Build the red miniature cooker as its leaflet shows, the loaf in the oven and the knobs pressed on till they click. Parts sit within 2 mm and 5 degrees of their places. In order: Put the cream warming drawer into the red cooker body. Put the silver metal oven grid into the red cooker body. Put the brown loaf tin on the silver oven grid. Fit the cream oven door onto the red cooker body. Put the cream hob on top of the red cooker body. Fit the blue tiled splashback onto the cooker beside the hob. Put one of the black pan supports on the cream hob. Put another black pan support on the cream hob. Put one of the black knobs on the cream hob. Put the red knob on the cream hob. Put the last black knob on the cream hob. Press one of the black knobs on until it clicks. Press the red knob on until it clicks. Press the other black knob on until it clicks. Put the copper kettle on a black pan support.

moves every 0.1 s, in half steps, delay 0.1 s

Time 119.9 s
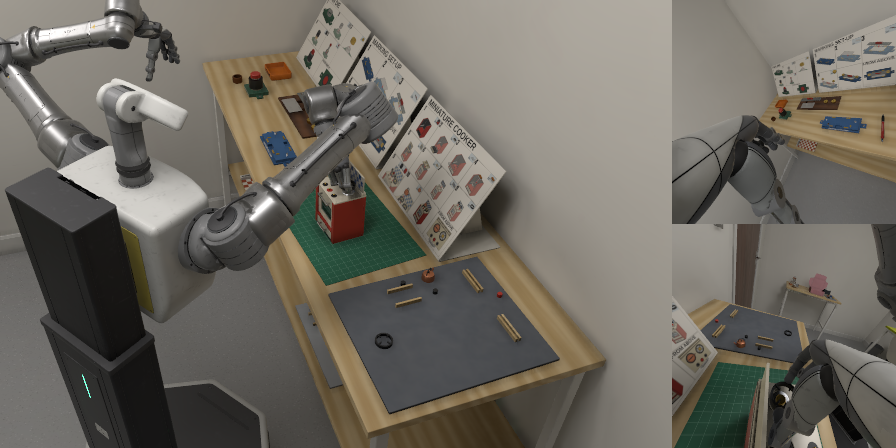C539 R516747592529596502506500400023t515523622i517577623m507547573r489545565e522666544 L390693649500600500469500405104t509510633i525388635m506387635r489387631e299677617

Rt499504499
Rt499504499
Rt499504499
Rt499504499
R500502496500498500500t499504499
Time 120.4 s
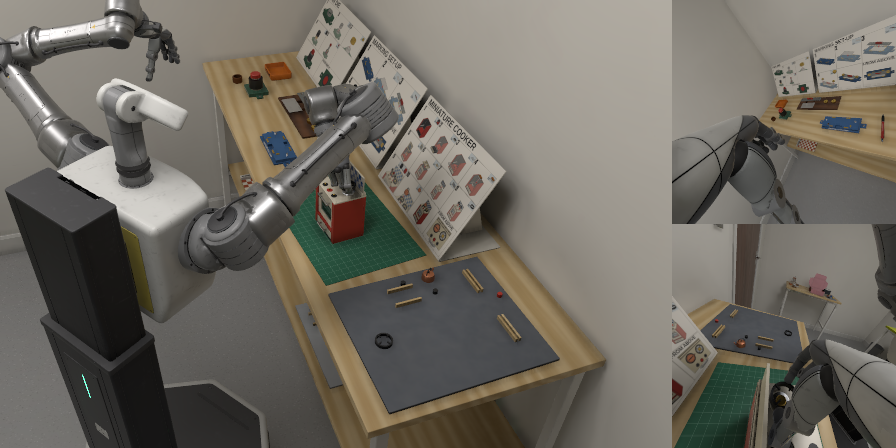C539 R517747591529596502506500400023t515523622i517577623m507547573r489545565e522666544 L390693649500600500469500405104t509510633i525388635m506387635r489387631e299677617

R500504496t499503499
R501508497500498500500t499503499i501496499
R501512497t499503499
R500514496t499504500
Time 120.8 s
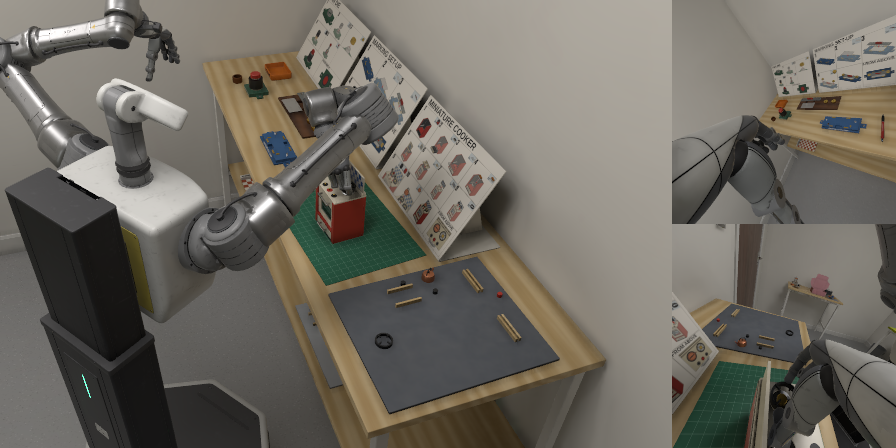C539 R517749591529596502507500400023t515523622i517577623m507547573r489545565e522667544 L390693649500600500469500405104t509510633i525388635m506387635r489387631e299677617

R500512496t499504500
R501508497t499504500
R499502498t499504499
Rt499504499
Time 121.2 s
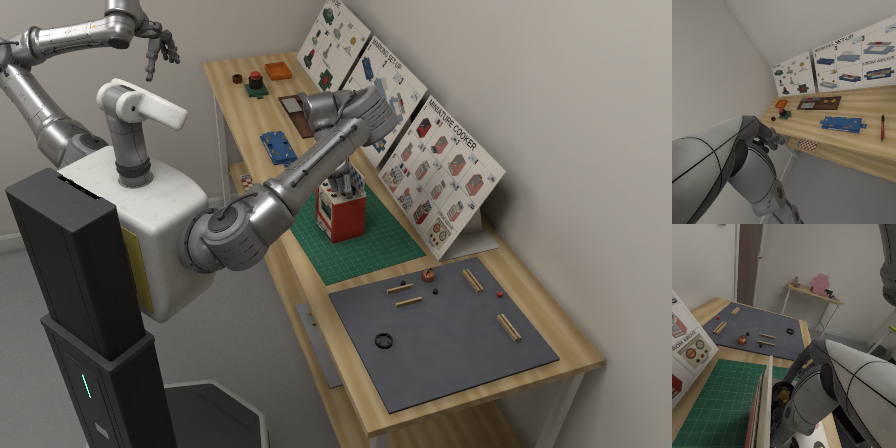C539 R517751591529596502507500400023t515523622i517577623m507547573r489545565e522669545 L390693649500600500469500405104t509510633i525388635m506387635r489387631e299677617

Rt499504499
Rt499503500i500497500
Rt500501500i500499500
Rt500499500i500500499
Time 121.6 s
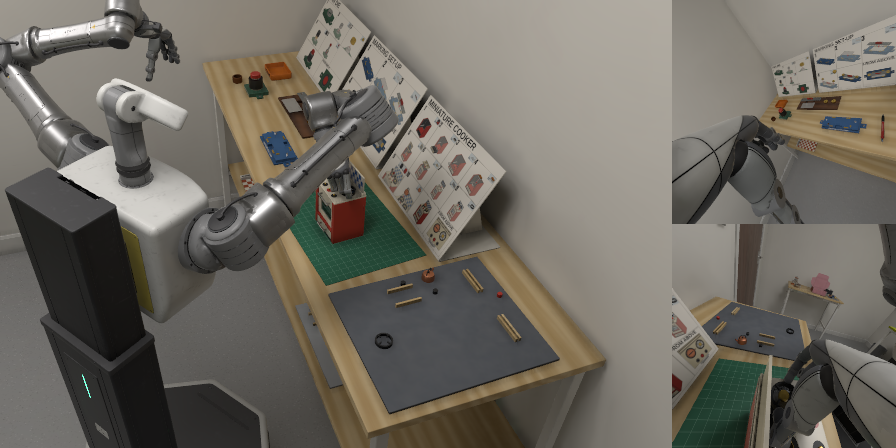C539 R517751591529596502507500400023t515523622i517577624m507547573r489545565e522669545 L390693649500600500469500405104t509510633i525388635m506387635r489387631e299677617

Ri500501500
Rt500499500i500501500
Rt500499500i500501500
Rt500497500i500502500
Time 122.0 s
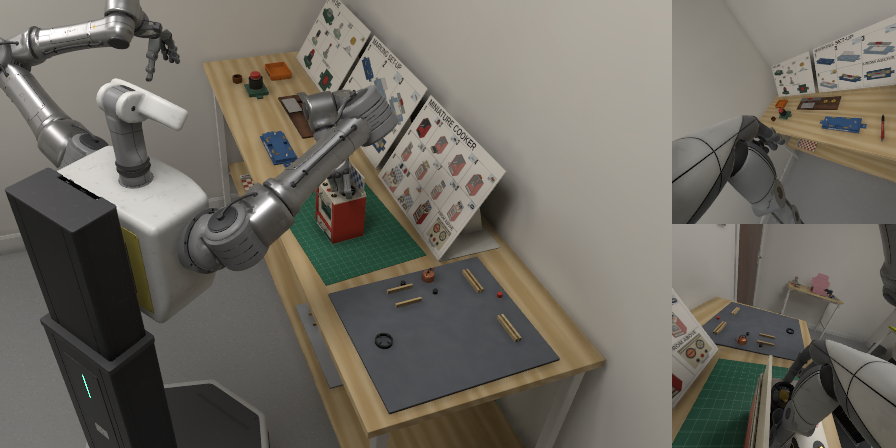C539 R517751591529596502507500400026t515521622i517579624m507547573r489545565e522669545 L390693649500600500469500405104t509510633i525388635m506387635r489387631e299677617

hold
R501498497t500497500
R501488497
R500478496i500502500m500500501r500500501
R501468493m500500504r500499503
R503462487i499501500m500500505r500499505e489468492
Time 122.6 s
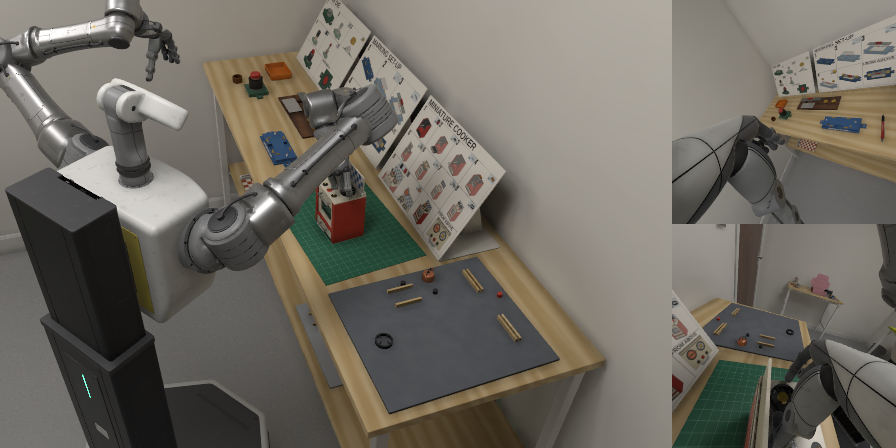C539 R517749591529596502507500400029t514519622i517581624m507547573r489545565e522667544 L390693650500600500469500405104t509510633i525388635m506387635r489387631e299677617

R506468463m500500505e495454476
R511478432t500501500r500499503e515462454
R518492406e534474434
R524506390m500500501e541484426
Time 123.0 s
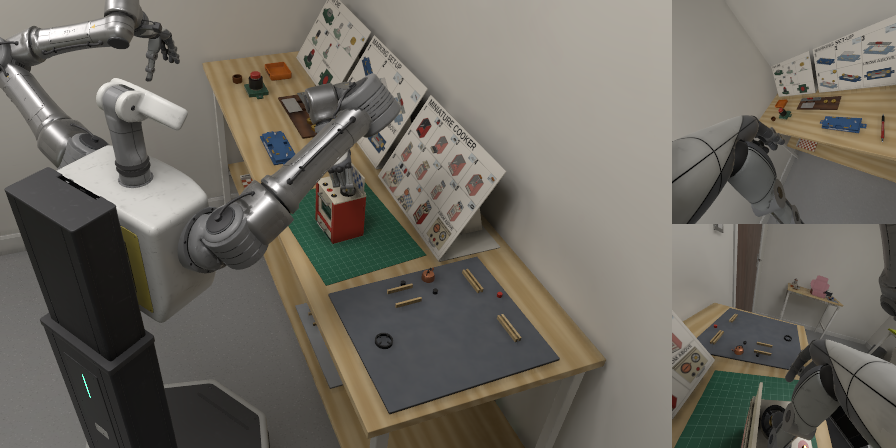C539 R518743584529596503508500400030t514519622i516582624m507547579r489544570e523659538 L389693650500600500469500405104t509510633i525388635m506387635r489387631e299677617

R524516386r500500501
R522520386
R520524387497506499500
R520528387497512499500e541520421
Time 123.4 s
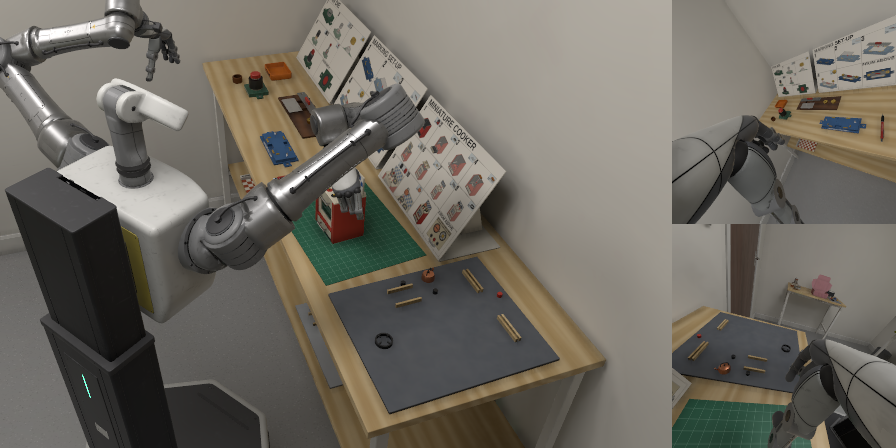C539 R523746560530595503508501400029t515519622i516582624m507547580r489543571e533656519 L390693649500600500469500405104t509510633i525388635m506387635r489387631e299677617

R520530387497520499500
R521532389499524498500
R522536391499528498500
R521538394497532499500
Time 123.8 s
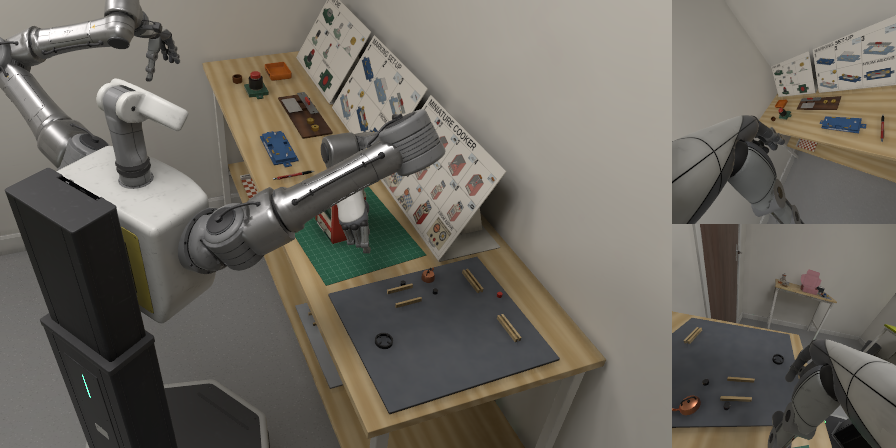C539 R528752536531595499495501400029t515519622i516582624m507547580r489543571e541659500 L390693649500600500469500405104t509510633i525388635m506387635r489387631e299677617

R519540395496532497500
R518542397498532496500e519544408
R518544397499530498500e515554401
R517546400497526499500e507546410
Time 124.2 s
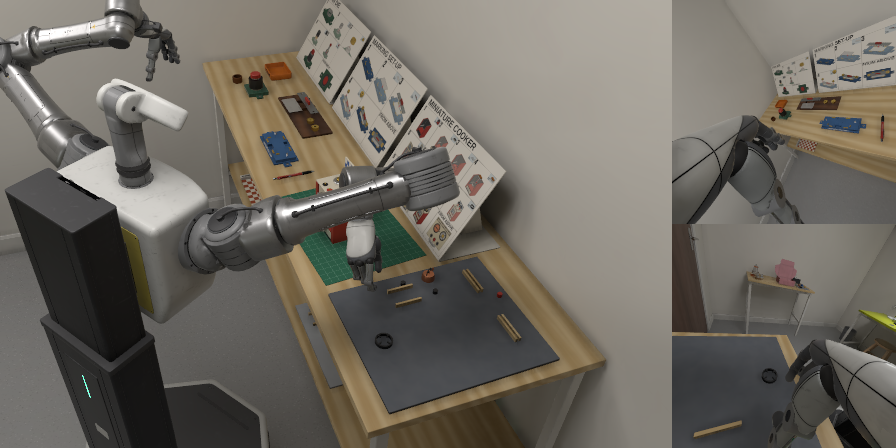C539 R532761513532594491472501404029t515519622i516582624m507547580r489543571e546667480 L390693649500600500469500405104t509510633i525388635m506387635r489387631e299677617

R515546414499520498500e500540424
R511540432499516498500e498536438
R507530452499510498500
R505520470499504498500
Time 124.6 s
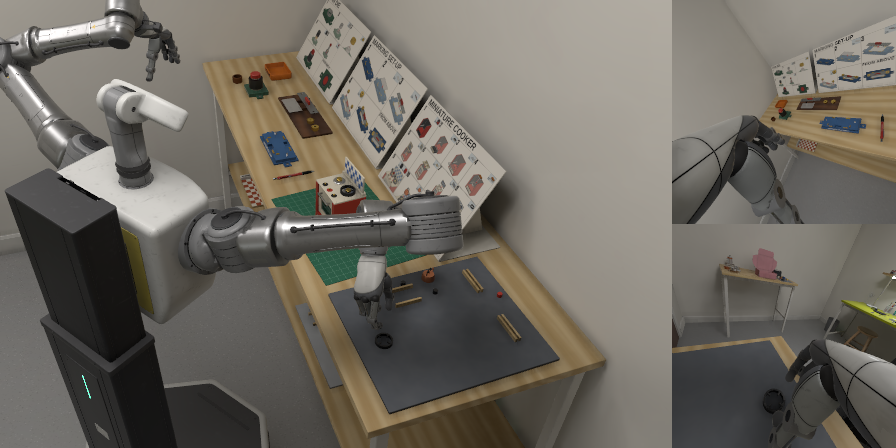C539 R536771494530594485456500410029t515519622i516582624m507547580r489543571e547676461 L390693649500600500469500405104t509510633i525388635m506387635r489387631e299677617

R502508486
hold
hold
hold
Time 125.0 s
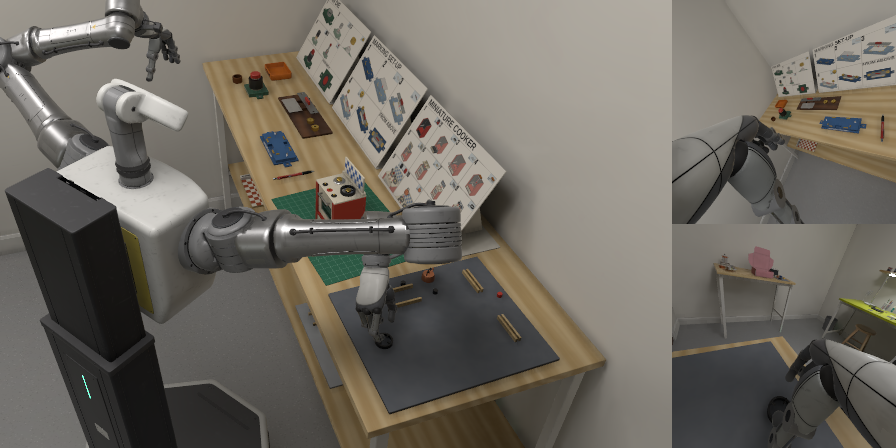C539 R537774490531594484455500411029t515519622i516582624m507547580r489543571e546678459 L390693649500600500469500405104t509510633i525388635m506387635r489387631e299677617

hold
hold
R498500501
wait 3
R497512499500502500500
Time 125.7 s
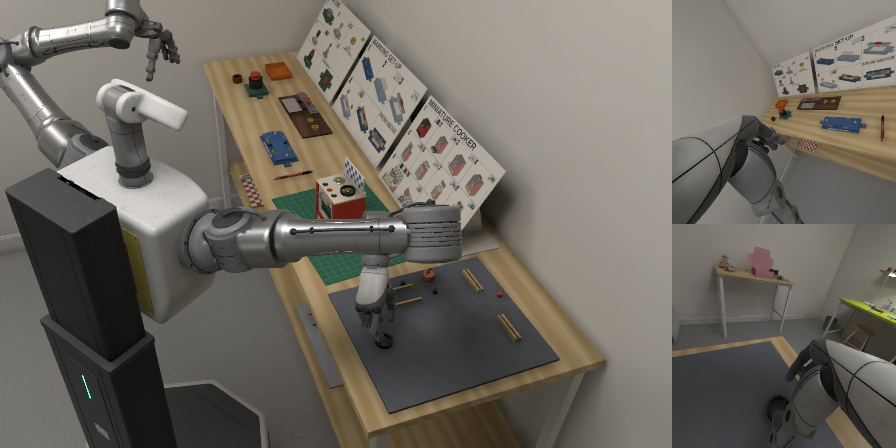C539 R537774490531594484455500411029t515519622i516582624m507547580r489543571e547678459 L390693649500600500469500405104t509510633i525388635m506387635r489387631e299677617

R497524499e509522509
R498528501
R497528499
R499524498
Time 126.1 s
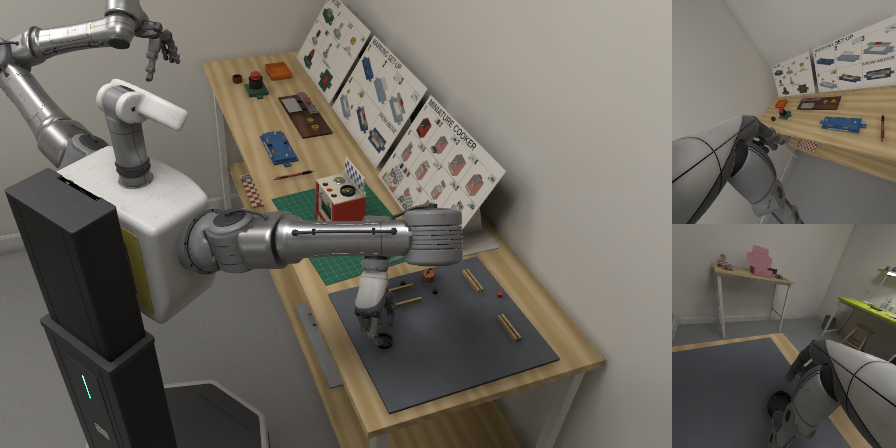C539 R537779490531594484454500411029t515519622i516582624m507547580r489543571e548681461 L390693649500600500469500405104t509510633i525388635m506387635r489387631e299677617

R499520498
R497518499
R499514498
R499508498
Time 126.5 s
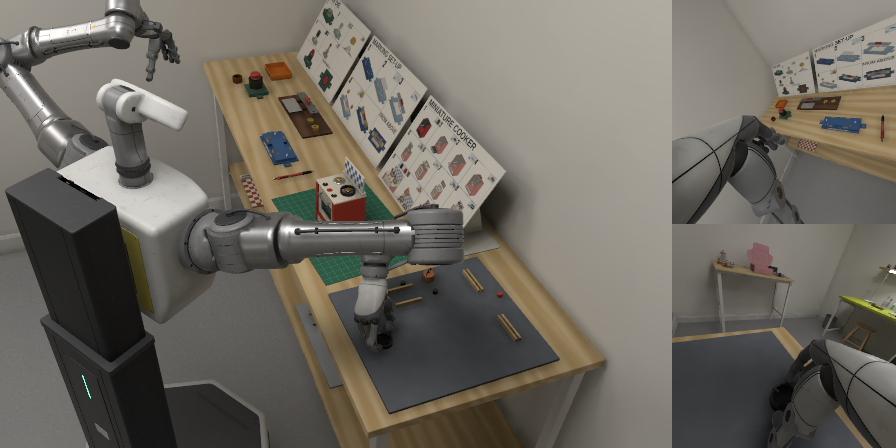C539 R537784490531594484454500411029t515519622i516582624m507547580r489543571e549683464 L390693649500600500469500405104t509510633i525388635m506387635r489387631e299677617

hold
Ri500501500
Rt500501500i500498500
Rt501505500i501495500
Rt501508500i501491500
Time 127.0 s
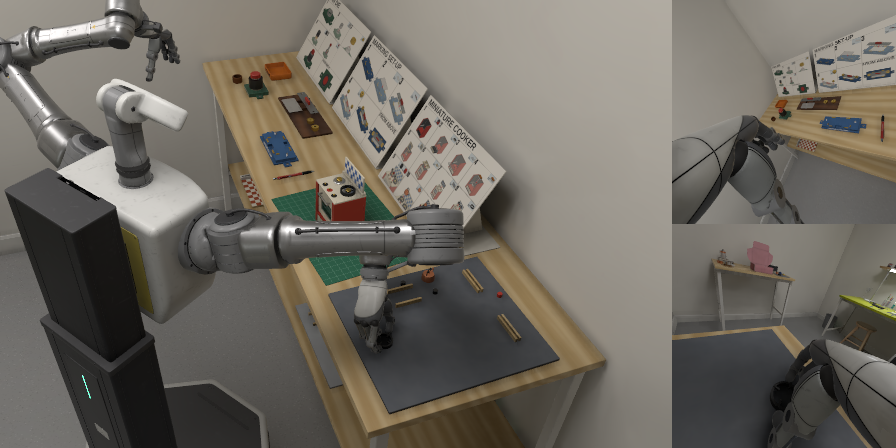C539 R537785490531594484454500411028t515520622i517581623m507547580r489543571e549684464 L390693649500600500469500405104t509510633i525388635m506387635r489387631e299677617

Rt502510500i501493500
Rt500501500i500498499m500500499r500500499
Rt500502499i501496498m500500496r500500497
Rt500502499
Rt500504500i501494499m500500497r500500497
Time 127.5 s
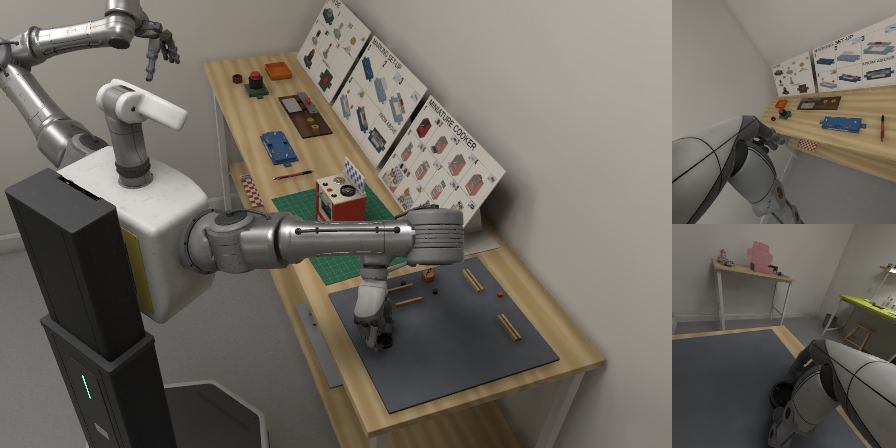C539 R537785490531594484454500411022t515523621i517577623m507547578r489543569e549684464 L390693649500600500469500405104t509510633i525388635m506387635r489387631e299677617

R499496498t500503501i500496500m500500497r500500497
R499486498i500497500m500500497r500500497
R499474498t500503500r500501498
R499468498t500503499
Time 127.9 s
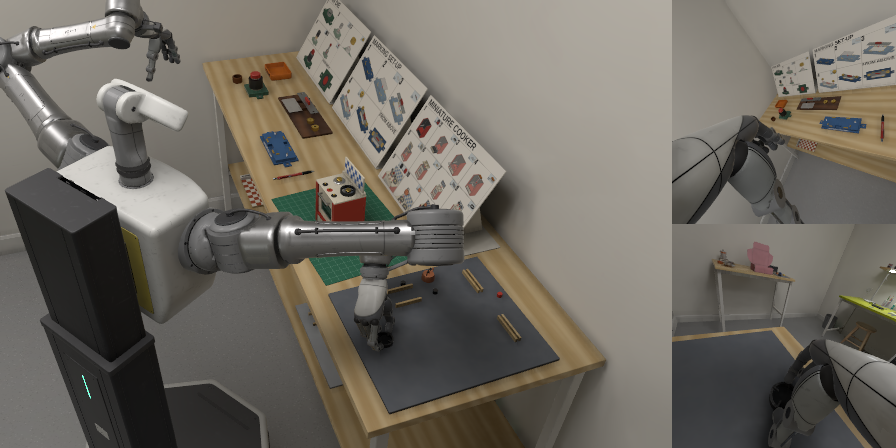C539 R537783490531594484454500411023t515523623i517577624m507547574r489544566e549683463 L390693649500600500469500405104t509510633i525388635m506387635r489387631e299677617

R500468500
R498480501
hold
hold
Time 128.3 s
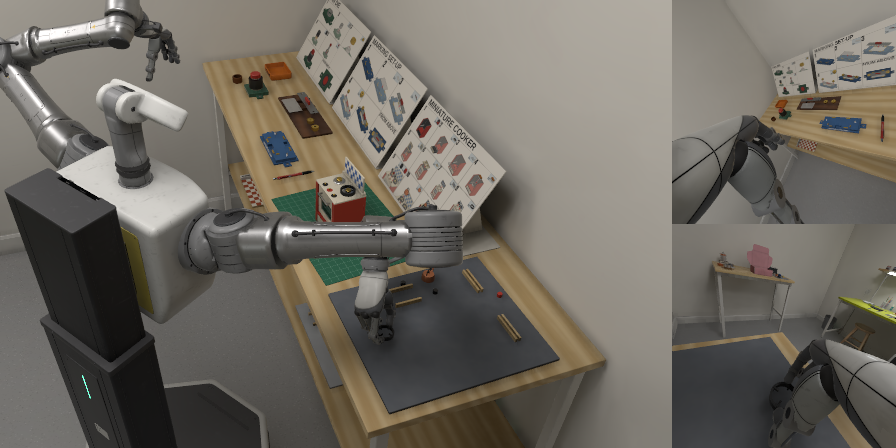C539 R537778490530594484454500411023t515523622i517577624m507547573r489544565e548681460 L390693649500600500469500405104t509510633i525388635m506387635r489387631e299677617

hold
R487484504
R470466517500498500500
R455450536500496500500
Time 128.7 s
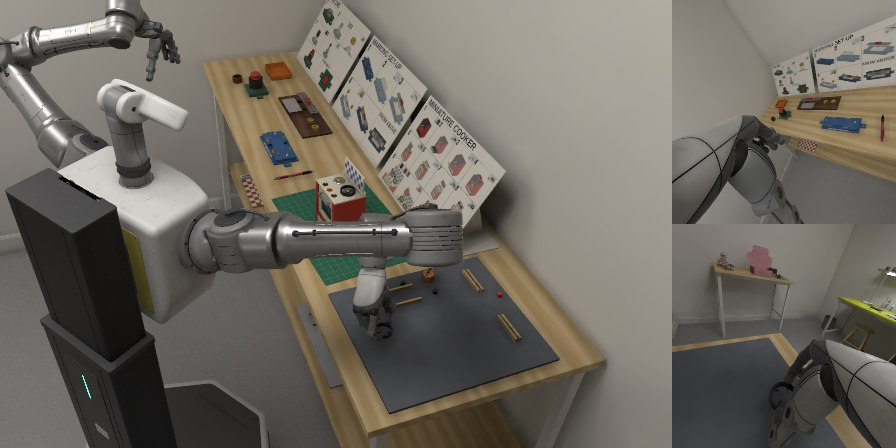C539 R535776491531594484454500411023t515523622i517577624m507547573r489544565e548681460 L390693649500600500469500405104t509510633i525388635m506387635r489387631e299677617

R445440552500496500500e504476554
R443436566500494500500
R444436577500492500500t500504499
R447440587498492501500t500505499i500496499m500500499r500500499
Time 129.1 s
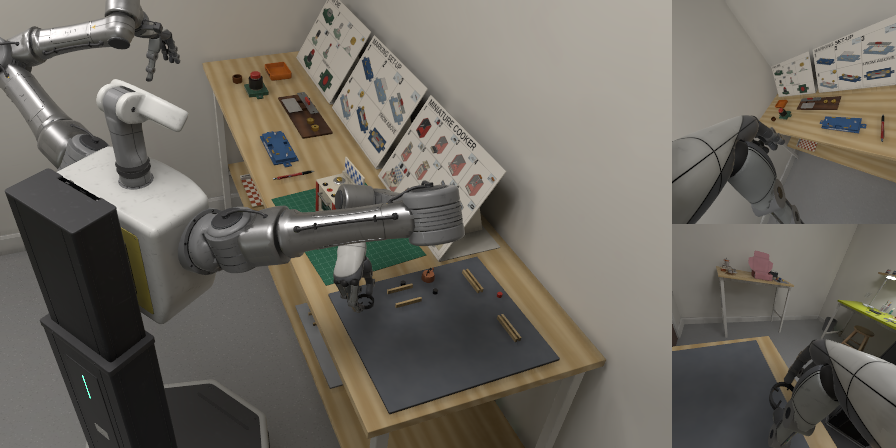C539 R525764502532594486457501409023t515523622i517577624m507547573r489544565e548676470 L390693649500600500469500405104t509510633i525388635m506387635r489387631e299677617

R451444591498490501500t500505499i500495499
R457450597501490502500t500505499m500501498r500501498e485472610
R461456602501490502500t500505499i501495499m500501498r500501498e480472608
R468462605501488502500t500505499e475480606
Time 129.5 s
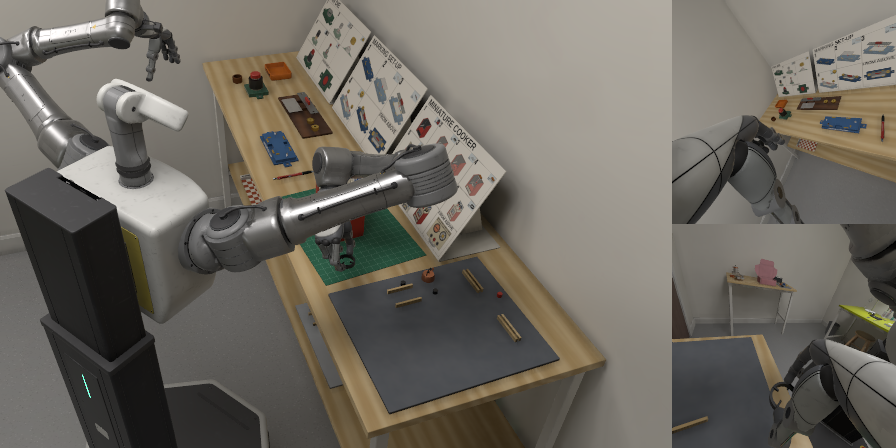C539 R514752522532594487464500407022t515523622i517577624m507547572r489545564e547670493 L390693649500600500469500405104t509510633i525388635m506387635r489387631e299677617

R471466608503488501500t500505499m500500498e468486603
R476470610502488499500e464490598
R479476611502488499500e459490596
R484480613502490499500e446478594
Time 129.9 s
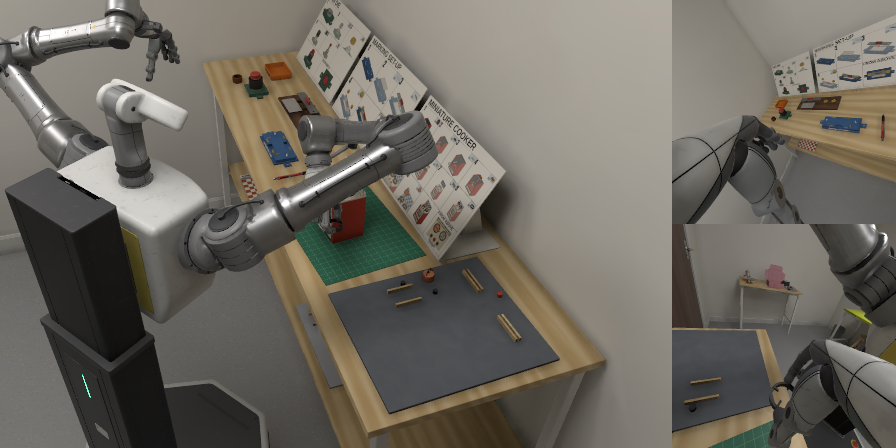C539 R507744549533594490473499404023t515523622i517577624m507548570r489545563e540666515 L390693649500600500469500405104t509510633i525388635m506387635r489387631e299677617

R490486614503490501500e434470593
R498492617503488501500e433480589
R504498616502488499500e437500585
R511508613504490498500e434508582
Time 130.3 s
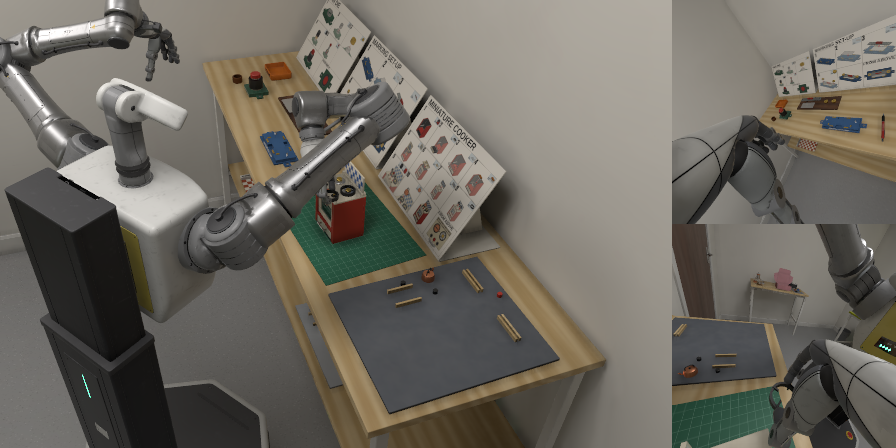C539 R505741575533594492481498402023t515523622i517577624m507548569r489545563e527662535 L389693649500600500469500405104t509510633i525388635m506387635r489387631e299676617

R517514610504492500500e439520575
R522518594504492498500e454536565
R524522575504494498500e466542553
R521518552
